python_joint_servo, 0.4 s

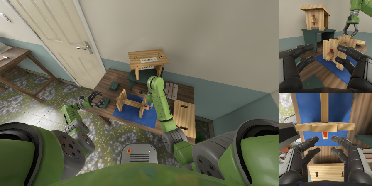R joints -16 -18 57 77 119 153 151, 446 -84 169, 1 5 -100, 95 -31 0, 33, tips 18 -25 147, 18 24 147, -18 23 146, -18 -24 147. L joints 46 19 17 34 138 -142 34, 506 302 174, 42 -91 0, -91 -42 0, 56, tips 18 36 136, 18 -36 136, -18 -36 136, -18 36 136. Torso joints 779. Base. Camera 104 1 834, 55 -1 -83, -1 -100 0
right.servo_j([-0.272, -0.307, 0.998, 1.337, 2.070, 2.664, 2.627])
right.gripper.move(0.033)
right.move_thumb(0.018, -0.025, 0.147)
right.move_index(0.018, 0.024, 0.147)
right.move_middle(-0.018, 0.023, 0.146)
right.move_ring(-0.018, -0.024, 0.147)
left.servo_j([0.806, 0.339, 0.297, 0.585, 2.408, -2.475, 0.595])
left.gripper.move(0.056)
left.move_thumb(0.018, 0.036, 0.136)
left.move_index(0.018, -0.036, 0.136)
left.move_middle(-0.018, -0.036, 0.136)
left.move_ring(-0.018, 0.036, 0.136)
torso.move(0.779)
base.move(0.000, 0.000, 0.000)

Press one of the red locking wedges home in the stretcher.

right.servo_j([-0.272, -0.307, 0.998, 1.337, 2.071, 2.664, 2.626])
right.gripper.move(0.018)
right.move_thumb(0.018, -0.017, 0.147)
right.move_index(0.018, 0.016, 0.147)
right.move_middle(-0.018, 0.017, 0.146)
right.move_ring(-0.018, -0.016, 0.147)
left.move_thumb(0.018, 0.035, 0.136)
